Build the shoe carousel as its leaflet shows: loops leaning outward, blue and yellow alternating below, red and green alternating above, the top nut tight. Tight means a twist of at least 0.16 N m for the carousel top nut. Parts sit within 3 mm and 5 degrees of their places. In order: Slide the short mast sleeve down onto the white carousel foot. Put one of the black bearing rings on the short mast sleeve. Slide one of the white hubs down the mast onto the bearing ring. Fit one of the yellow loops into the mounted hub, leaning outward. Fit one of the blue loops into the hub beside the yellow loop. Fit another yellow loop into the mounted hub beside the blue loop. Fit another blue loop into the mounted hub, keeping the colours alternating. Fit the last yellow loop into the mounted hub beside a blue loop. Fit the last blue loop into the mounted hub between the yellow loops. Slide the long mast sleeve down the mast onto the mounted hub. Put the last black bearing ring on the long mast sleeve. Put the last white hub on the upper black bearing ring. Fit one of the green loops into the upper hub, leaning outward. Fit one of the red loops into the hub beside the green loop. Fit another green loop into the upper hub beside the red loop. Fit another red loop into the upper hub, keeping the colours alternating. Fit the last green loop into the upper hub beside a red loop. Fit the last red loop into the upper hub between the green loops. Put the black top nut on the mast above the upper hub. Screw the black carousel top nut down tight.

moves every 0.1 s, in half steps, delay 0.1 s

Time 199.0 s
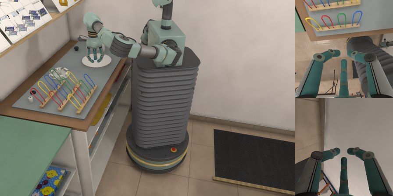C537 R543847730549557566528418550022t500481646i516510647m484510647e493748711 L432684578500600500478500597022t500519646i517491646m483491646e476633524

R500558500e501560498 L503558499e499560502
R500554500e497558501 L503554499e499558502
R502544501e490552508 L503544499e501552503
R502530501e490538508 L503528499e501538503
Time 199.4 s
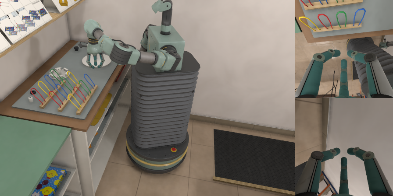C537 R543856730549557566528418550022t500481646i516510647m484510647e494757711 L432693578500600500478500597022t500519646i517491646m483491646e476643524

hold
R500504500
hold
hold
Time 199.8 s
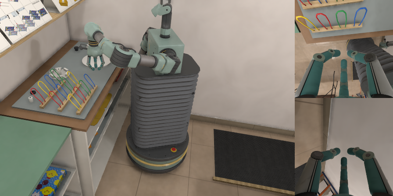C537 R543859731549557566528418550022t500481646i516510647m484510647e492762712 L432696578500600500478500597022t500519646i517491646m483491646e476647524

B500500499
B500501493
B501503485
B502505476
B502507468
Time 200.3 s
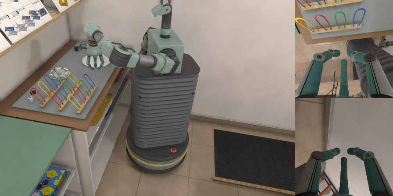C537 R545859730550557565529418550022t500481646i516510647m484510647e494762712 L431696580500600500480500598022t500519646i517491646m483491646e474647525

B503509460
L503498499 B503511452
B504512445
B504513438
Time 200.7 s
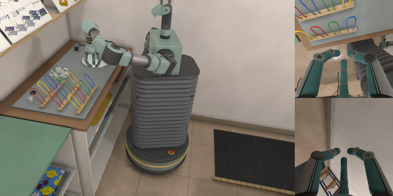C537 R555859726557557559534418546022t500481646i516510647m484510647e503762714 L426696588500600500490500600022t500519646i517491646m483491646e463647530

B505514433
B505515427
B506516423
B506517419
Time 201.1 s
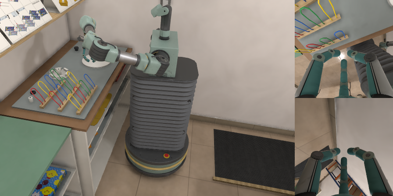C537 R572859716567557547542418539022t500481646i516510647m484510647e519762714 L420696605500600500509500600022t500519646i517491646m483491646e445647541

B507518416
B507519413
B507519412
B506518412
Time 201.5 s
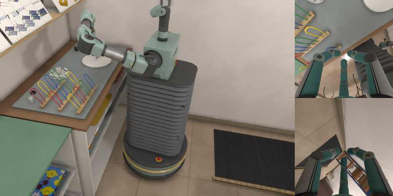C537 R593859696577557528551418526022t500481646i516510647m484510647e543762707 L416696631500600500536500593022t500519646i517491646m483491646e421647564

B506518413
B507518414
B507518417
B506517420
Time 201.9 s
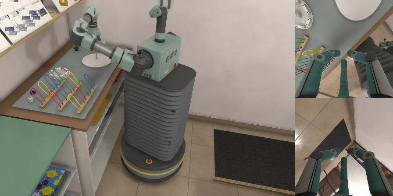C537 R605859676582557510555418514022t500481646i516510647m484510647e557762700 L419696651500600500555500583022t500519646i517491646m483491646e410647582

B505516424
R501498498 B505515428
B505514434
B505513440
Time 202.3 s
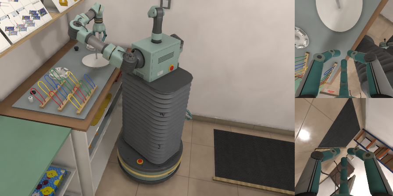C537 R613859654582557492557418502022t500481646i516510647m484510647e571762688 L425696671500600500572500569022t500519646i517491646m483491646e402647606

B504511447
B503510454
B502508461
B502507469
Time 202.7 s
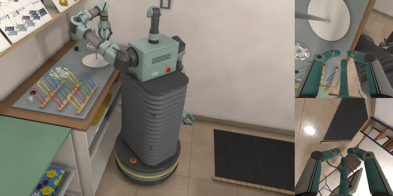C537 R615859638580557479557418493022t500481646i516510647m484510647e579762678 L432696684500600500582500557022t500519646i517491646m483491646e399647623

B501505478
B501503488
hold
hold
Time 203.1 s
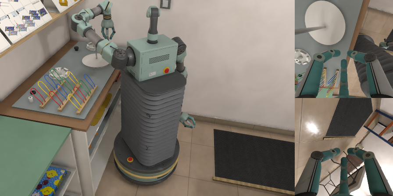C537 R616859631578557474556418489022t500481646i516510647m484510647e582762673 L436696689500600500586500551022t500519646i517491646m483491646e399647631

hold
hold
L486506481497486501500t500502500i502499500m498499500
L466516464493470500500t500508500i507496500m493496500
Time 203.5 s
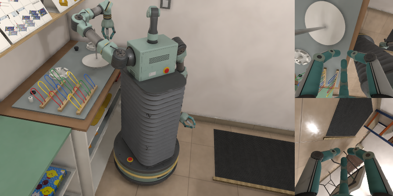C537 R616859631578557474556418489022t500481646i516510647m484510647e582762673 L436696689500600500586500551022t500519646i517491646m483491646e399647631

L441532437488448500500
L420544414484430499500
L405554397480416501500t500502500
L396558389478410505500
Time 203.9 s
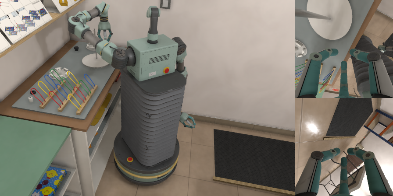C537 R616859631578557474556418489022t500481646i516510647m484510647e582762673 L429700682501600495573503568036t500526646i523487646m477487646e394650625

L391560386476406508500
L388562386475406512500
L385562391476408515500
L378562398476412518500
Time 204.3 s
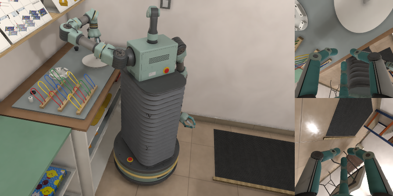C537 R616859631578557474556418489022t500481646i516510647m484510647e582762673 L413709665503599484532514594038t500527646i523487647m477487647e384657610

L371562408477420521500
L365562419480426523500
L357560433481436526500
L353560444484442528500
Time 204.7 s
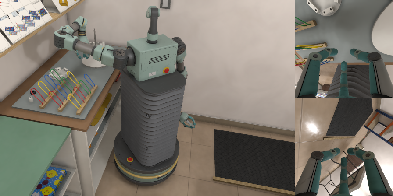C537 R616859631578557474556418489022t500481646i516510647m484510647e582762673 L393719651503596473487527596038t500527646i523487647m477487647e380662597

L347556460486452529500
L343556469489458528500
L343554474490464529500
L342552471491466528500
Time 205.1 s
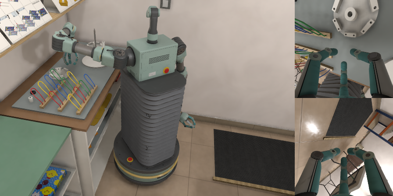C537 R616859631578557474556418489022t500481646i516510647m484510647e582762673 L370728643499594466457530585038t500527646i523487647m477487647e378665594

L348550455492466523500
L356546432491464518500
L375540402489462510500
L399532377488460504500
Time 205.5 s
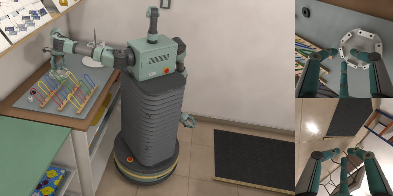C537 R615859631578557474556418489022t500481646i516510647m484510647e582762673 L343738636495591460436528571038t500527646i523487647m477487647e378672598

L427524356486460496500
L451516341486462488500
L466510332485462486500
L476506332485464483500
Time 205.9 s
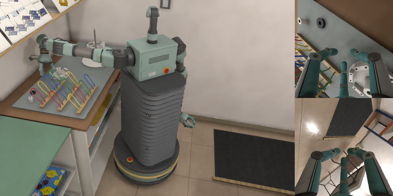C537 R615859631578557474556418489022t500481646i516510647m484510647e582762673 L332742617505589454424533556038t500527646i523487647m477487647e377675594

L479502328489470483500
L479496331494476484500
L478488337503486488500
L475484348509494489500
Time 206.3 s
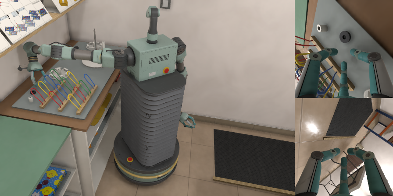C537 R615859631578557474556418489022t500481646i516510647m484510647e582762673 L328743591521585451419543540038t500527646i523487647m477487647e376678587

L480482374513500494500
L484484404512502496500
L492488440
hold
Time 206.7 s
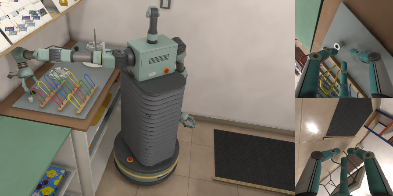C537 R615859631578557474556418489022t500481646i516510647m484510647e582762673 L324741570526586456420545540038t500527646i523487647m477487647e376679578

hold
hold
hold
hold
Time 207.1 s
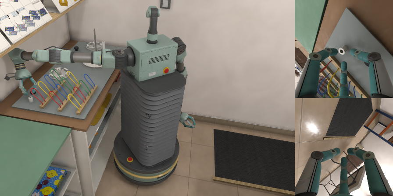C537 R615859631578557474556418489022t500481646i516510647m484510647e582762673 L324741567527587458421545542038t500527646i523487647m477487647e376679576

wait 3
L506496502
L507496504
hold
hold
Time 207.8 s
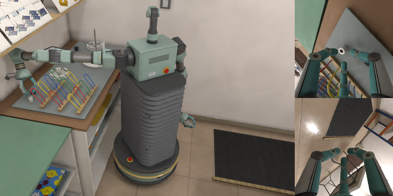C537 R615859631578557474556418489022t500481646i516510647m484510647e582762673 L324741567526587458421545542038t500527646i523487647m477487647e376679576

hold
hold
L512510489
L518526480
L520538473
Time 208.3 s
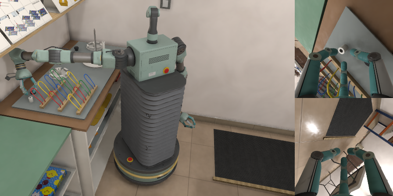C537 R615859631578557474556418489022t500481646i516510647m484510647e582762673 L324741567527587457421545541038t500527646i523487647m477487647e376679575

L519540474
L514528483
hold
hold
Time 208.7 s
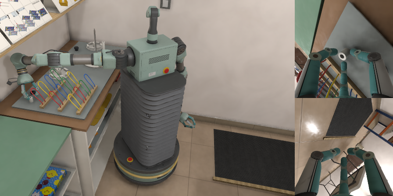C537 R615859631578557474556418489022t500481646i516510647m484510647e582762673 L327747563527586457421545541038t500527646i523487647m477487647e377680568

L504498498
hold
hold
hold
Lt500496500i496502500m504502500
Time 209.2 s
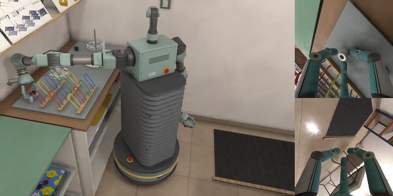C537 R615859631578557474556418489022t500481646i516510647m484510647e582762673 L327748563527587458421545541038t500527646i523487647m477487647e377681568

L504498498t500495500
Lt500495500i496502500m504502500
L504500498t500495500i496502500m504502500
Lt500495500i496502500m504502500
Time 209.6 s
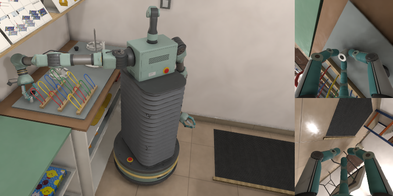C537 R615859631578557474556418489022t500481646i516510647m484510647e582762673 L327748563527587458421545542027t500521646i519489647m481489647e377681568

L504500498t500495500i496503500m504502500
Lt500498500i495503500m504503500
L506498499t500498499i496502498m503502498
L504484505499498502500t500495497i492505495m507505496
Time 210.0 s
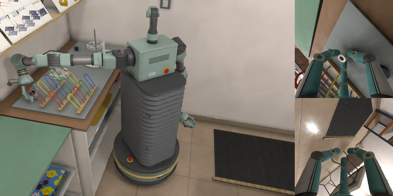C537 R616859631578557474556418489022t500481646i516510647m484510647e582762673 L327748563526587458421545542022t500518647i517490648m483490647e377681567

L503470517497496505500t500491496i488507493m511506494
L503458547492490509500t500493497i491505496m509505496
L502452580487482516500t500496498i494502498m507503497
L501448615484476521500t500496498
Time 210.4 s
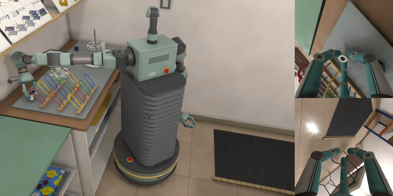C537 R615859631578557474556418489022t500481646i516510647m484510647e582762673 L327744568525586456417543537019t500517646i516491646m484491646e377678569

L502444643479472525500i494503497
L509446659482472524500
L519452665487478520500
L532468667495486511500
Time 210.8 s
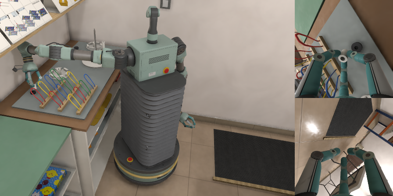C537 R615859631578557474556418489022t500481646i516510647m484510647e582762673 L327737587521585451409536522019t500517646i516491646m484491646e376675581

L546480664503498502500
L560496661513508494500
L572506657520520487500
L583510650525532480500
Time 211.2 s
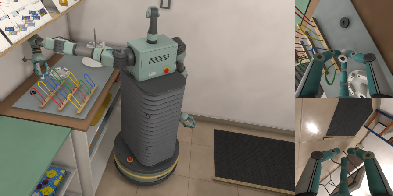C537 R615859631578557474556418489022t500481646i516510647m484510647e582762673 L335735615521586454409534523019t500517646i516491646m484491646e379674601

L594508645525544476500e511504538
Re499500502 L607500637525560476500e507496526
L618490630523574477500i494502498e507492522
L630478616518590476500t500495498e510478525
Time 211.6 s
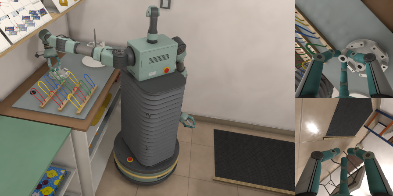C537 R615859631578557474556418489022t500481646i516510647m484510647e582762673 L349736637520589459424540552019t500517646i516491646m484491646e380673605

L638466607515602474500
L643458599510610473500t500496498
L647452594506614473500t500495498i492504497m508504496
L643442591502614475500t500494498i491504496m509505496
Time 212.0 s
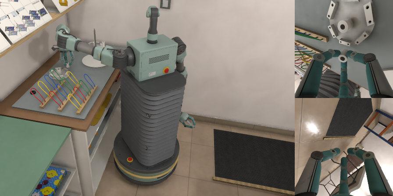C537 R616859631578557474556418489022t500481646i516510647m484510647e582762673 L370731654508590457470543585019t500517646i516491646m484491646e382667611

L636432591501612477500t500495498i492503497m508504496
L626418592501606479500t500494497i492504496m509504496
L616406593504600483500t500493497i491505496m510505495
L600390592507590490500
